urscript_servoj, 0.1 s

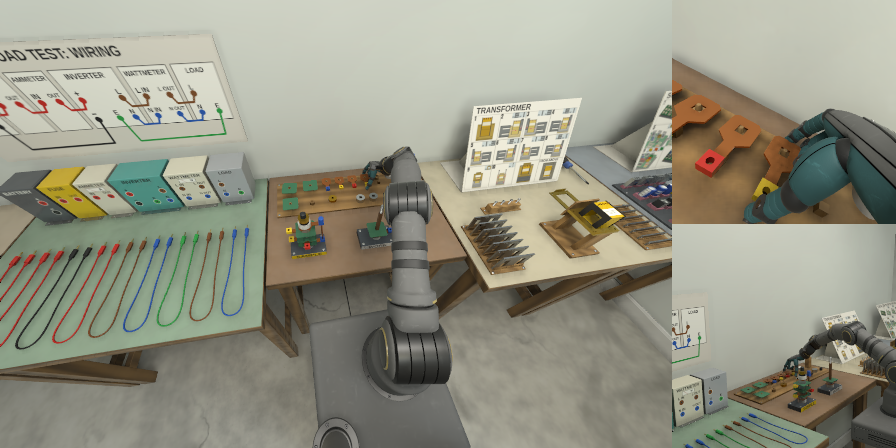R joints 9 57 -17 60 63 45 -43, 673 -91 14, 2 39 -92, 100 -6 0, 49, tips 13 -2 105, 13 82 106, 6 36 63. Torso joints 476. Base. Head -10 52. Camera 14 145 613, 61 -11 -79, -17 -99 0
servoj([0.1647, 1.0002, -0.2999, 1.0428, 1.0982, 0.7833, -0.7506])
rq_move(101)
set_thumb([0.013, -0.002, 0.105])
set_index([0.013, 0.082, 0.106])
set_middle([0.006, 0.036, 0.063])
set_torso([0.476])
set_base([0.000, 0.000, 0.0000])
set_head([-0.1733, 0.9087])

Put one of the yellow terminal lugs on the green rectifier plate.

rq_move(105)
set_thumb([0.013, -0.003, 0.105])
set_index([0.012, 0.082, 0.106])
set_base([0.000, 0.000, -0.0001])
